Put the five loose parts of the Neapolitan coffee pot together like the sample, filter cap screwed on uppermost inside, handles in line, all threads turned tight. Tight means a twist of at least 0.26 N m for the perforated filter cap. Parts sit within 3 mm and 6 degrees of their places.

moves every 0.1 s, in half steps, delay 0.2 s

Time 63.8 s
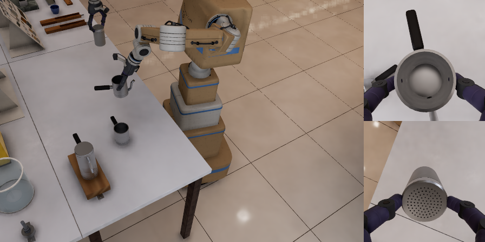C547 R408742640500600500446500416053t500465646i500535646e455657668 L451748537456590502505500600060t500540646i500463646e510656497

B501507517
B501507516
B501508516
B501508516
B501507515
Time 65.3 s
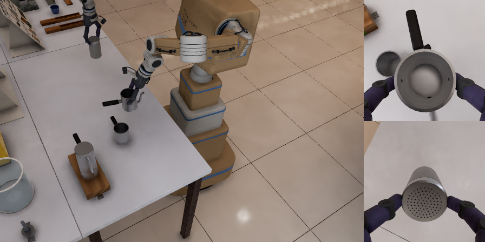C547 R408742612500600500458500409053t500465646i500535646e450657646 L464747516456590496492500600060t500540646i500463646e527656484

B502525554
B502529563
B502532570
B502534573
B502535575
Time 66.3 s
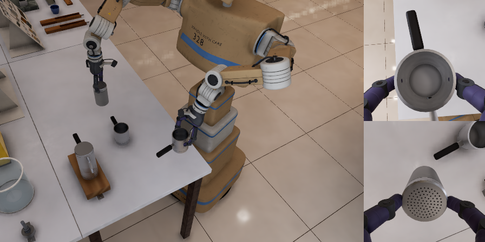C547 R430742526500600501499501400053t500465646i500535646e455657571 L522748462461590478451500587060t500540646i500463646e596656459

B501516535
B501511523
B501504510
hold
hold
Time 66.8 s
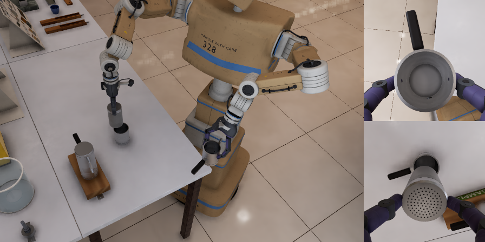C547 R451742494500600501518501402053t500465646i500535646e465657545 L552748448466590471436500577060t500540646i500463646e622656458

hold
hold
hold
hold
hold
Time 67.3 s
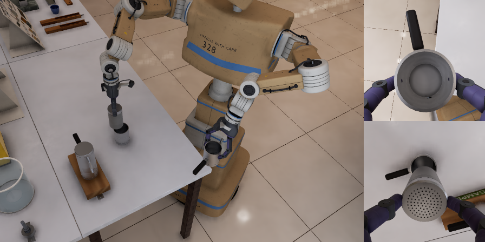C547 R451742492500600500519500402053t500465646i500535646e466657544 L554748447466590471435500576060t500540646i500463646e623656458

R508504506
R514510508
R519518511
R522524510501500498500i500472492
R516522509
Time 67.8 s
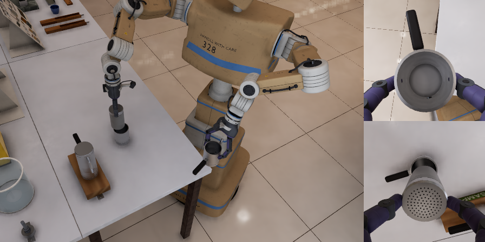C547 R453744493500600500518500402053t500465646i500535646e465658545 L553748447466590471435500576060t500540646i500463646e623656458

R506516505
R503514503
R503512503
R503510503
R503508503
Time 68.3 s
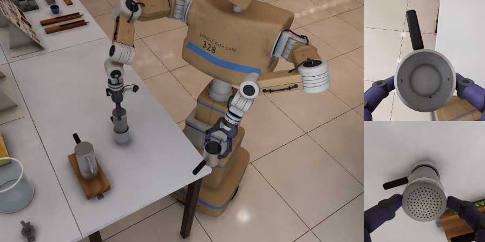C547 R455750494501600501519501402052t500465646i500534646e463661545 L553748447466590471435500576060t500540646i500463646e623656458

R503504503
hold
hold
R501496503
hold
hold
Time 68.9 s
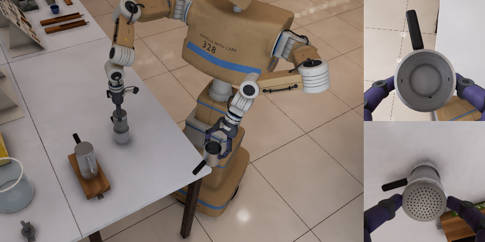C547 R455752494501600501519501402052t500465646i500534646e463663545 L553748447466590471435500576060t500540646i500463646e623656458

R503504503
R503512503
R501524503
R501534503
R503542503
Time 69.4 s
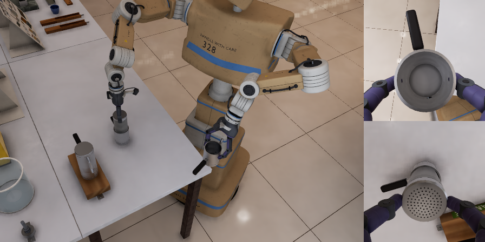C547 R455754494501600501519501402052t500465646i500534646e462664545 L553748447466590471435500576060t500540646i500463646e623656458

R501542503
R503542503
R503536503
R501526503
R501516503
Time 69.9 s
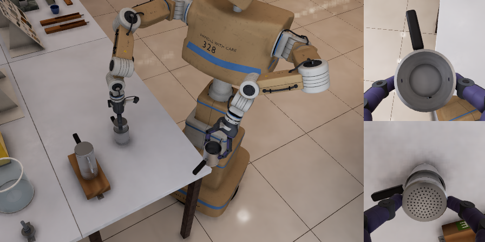C547 R455767494501600501519501402052t500465646i500534646e462671543 L553748447466590471435500576060t500540646i500463646e623656458

R503508503
R503502503
R501500503
hold
hold
Rt500513498i500479495 L501482503
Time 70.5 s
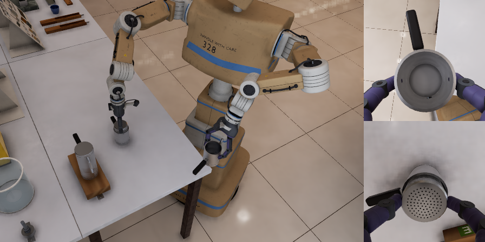C547 R455770494501600501518501402052t500465646i500534646e463675543 L553748447466590471435500576060t500540646i500463646e623656458

R503498503t500504499i500493499 L498466504
R503496503t500499500i500501500 L489458506506494507500
Rt500497500i500503500 L479460508515486516500
R501494503t500496500i500505500 L477474507527474528500
R501488503t500483500i500517500 L482490505540462538500
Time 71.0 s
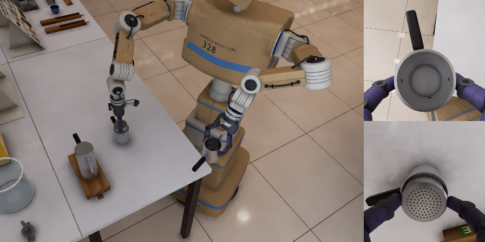C547 R455770494501600501519501402056t500463646i500536646e463675543 L551741448464589473433495574060t500540646i500463646e624654459

R504476502t500483500i500519500 L488498503550458540500
R512466499498498499500i500514500 L489500504551462539500
R528452491494490493500t500496500i500505500 L489502506554462536500
R543442482491478487500 L489502506559464534500
R551450479484462477500 L488504503561468530500
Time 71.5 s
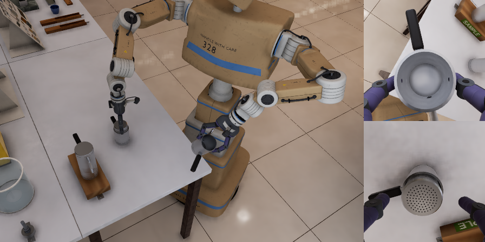C547 R457765493502600499520499402092t500445646i500554646e462672543 L546740449441581492423447535060t500540646i500463646e638664456

R549466479476452471500 L488506503564468527500e528554497
R544476481468448470500 L487506505566472524500
R543480482463446470500 L487506505567476522500
R543482482462448472500 L487508505569478518500
R544482481457450474500 L487508505572480515500
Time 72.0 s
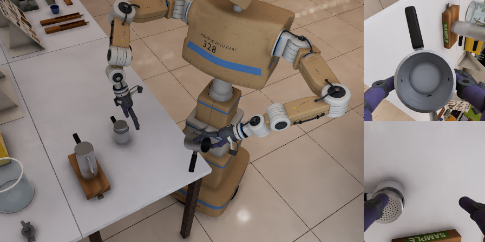C547 R470754486527595484553472420091t500445646i500554647e457667550 L542741450422561514437427473060t500540646i500463646e648679455

R546482481452452476500 L487508505574484512500
R546482481448454479500 L487508505575488510500
R543484482447458480500 L484508506571492508500
R544484481445460481500 L481510507564496505500
R544484481441464484500 L481510507545498503500
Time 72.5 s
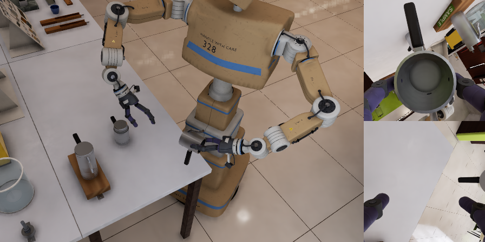C547 R483749480557575467569434471091t500445646i500554647e450674558 L538743451413534535453459422060t500540646i500463646e647695457

R544484481439468485500 L482508510526500501500
R544484481438472487500 L490502508511500501500
R548484478435476488500
R558480474439482490500
R562478471450488490500
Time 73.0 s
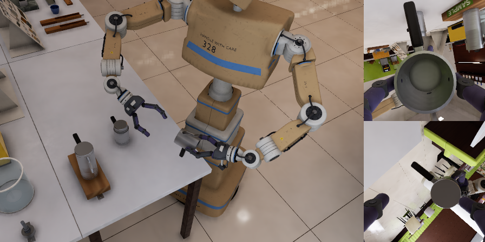C547 R496744473578544455560427533091t500445646i500554647e449686560 L533746453412520542454484413060t500540646i500463646e639705459

R552480478470494493500
R540486485488498497500
R521490492
hold
hold
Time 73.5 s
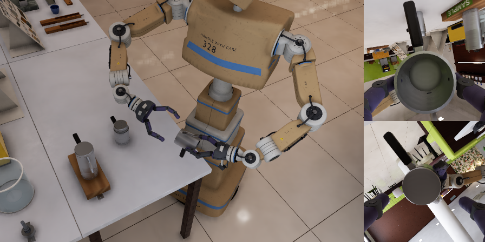C547 R509740466584525452552438558091t500445646i500554647e453696557 L533746453412520542454483413060t500540646i500463646e639705459

hold
R507504499497500497500
R518510490494498493500
R533516480494498489500
R547520475493498486500
R546516477495498491500
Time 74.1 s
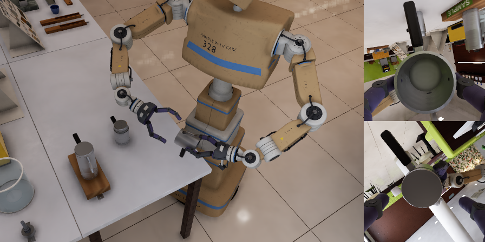C547 R511741465585522452550437560091t500445646i500554647e455699555 L533746453412521542454483413060t500540646i500463646e639705459

R540506481
R527500490
R512498497500502500500
hold
hold
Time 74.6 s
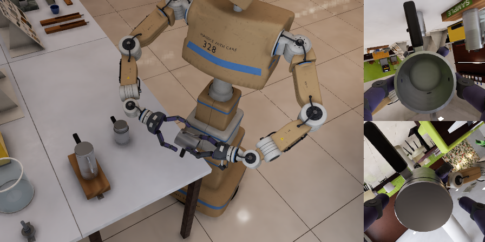C547 R521744459587514453544436563091t500445646i500554647e464706548 L533746452412520542454483413060t500540646i500463646e639705459

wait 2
Rt500509500i500494500
Rt500515500i500488500
Ri500488500
Rt500506500i500488500
Rt500498500i500495500
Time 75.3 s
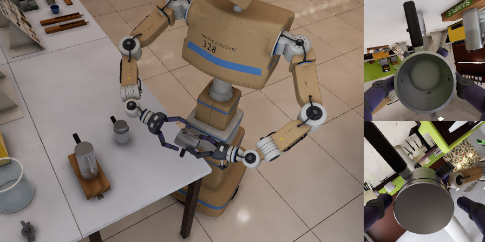C547 R522744459587514452545436562079t500453646i500549647e464706548 L533746453412520542454483413060t500540646i500463646e639705459

Ri500492499
Rt500509499i500478496
Rt500521497i500464490
Rt500523496i500465489
Rt500531492i500459485
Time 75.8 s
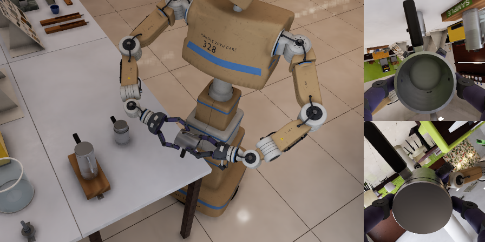C547 R522744459587514452545436562063t500457646i500537646e464706548 L533746452412520542454483413060t500540646i500463646e639705459

Rt500530493i500460486
Rt500528493i500461486
Rt500527494i500462487
Rt500525495i500464489 Lt500482497i500525494
Rt500524495 L501496503t500494499i500509499
Ri500465489 L502496501t500501500i500499500
Lt500503500i500497500
L504496502t500505500i500495500
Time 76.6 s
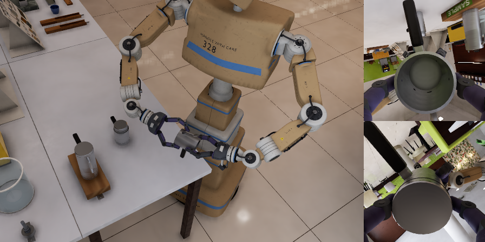C547 R522744459587514452545436562060t500459646i500536646e464706548 L533746452412520542454483413062t500541646i500462646e639705459

L506496501t500515500i500483500
R498496505t500523496i500466490 L510496498t500513500i500485500
R486494511 L518494495t500508500i500489500
R472492518502500501500 L527490490497500501500t500501500i500497500
R449492530506500505500 L534488487483500499500
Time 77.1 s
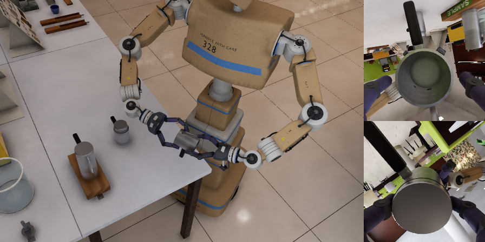C547 R522745459587515452545436562060t500459646i500536646e464706548 L535745452412520542454483413088t500554646i500449647e640704459

R431492536514500513500 L537488486466500498500
R429492536525502522500 L527488490447502496500
R438490531533504528500 L512490497434506494500
R440490530537506535500 L507492499429510492500
R444494527536508536500e492408494 L506492501431512488500
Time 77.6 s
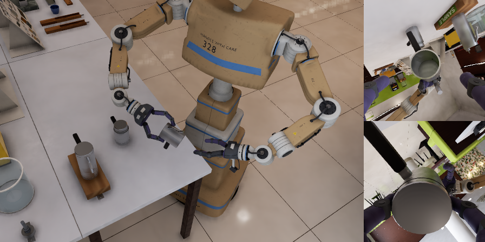C547 R505744466583532454554434552060t500458646i500536646e455697555 L543743448413534534453458422092t500555646i500446647e648697458

R444494525536510536500 L506492501432514486500e497442492
R444494525536510536500 L506492501432518484500
R446494526536510536500 L506492501434522481500
R447494524535512538500 L505494502437524478500
R444494525535514540500 L504492502437526474500
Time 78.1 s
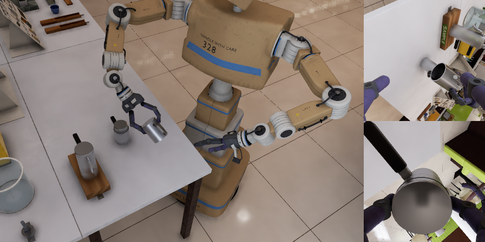C547 R489744473562570465578443525060t500458646i500536646e452674555 L545743446422561514438427470092t500555646i500446647e650682456

R444494525533516539500 L506494501438528472500
R447496524530516540500e545474459 L504494500443532470500
R449496525530516540500e550490453 L504494502447532467500
R446498526529516542500e556494451 L504494502447534462500
R442500526526516540500e555502452 L504494500449536461500
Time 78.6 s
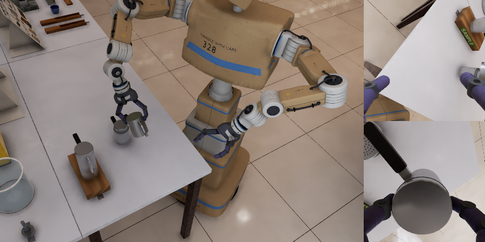C547 R473744480529594483595470499060t500459646i500536646e460660548 L546743445441580493421445528092t500555646i500446647e642668455

R438504529521512531500e536516466 L504494502457536460500
R442512531512508521500e516522479 L504496502465532462500
R461516522508504512500 L505496498476524471500
R483514512 L508496497486514483500
R498504505 L508496497493506492500
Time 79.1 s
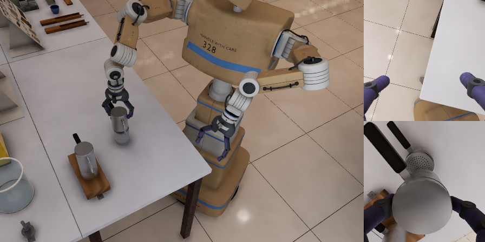C547 R456747487501600499599499484060t500459646i500536646e468661541 L548742444465590473427492568092t500555646i500446647e622654459

hold
hold
hold
R502498505
hold
L503498503
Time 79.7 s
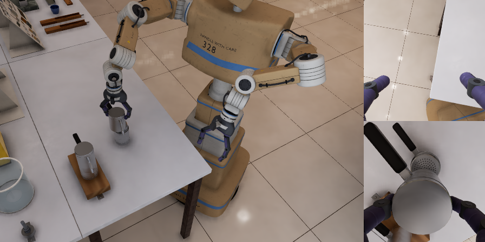C547 R454748488500600500599500484060t500459646i500536646e469663540 L549742443469590470430500571092t500555646i500446647e619652461

hold
L504498502
hold
hold
hold
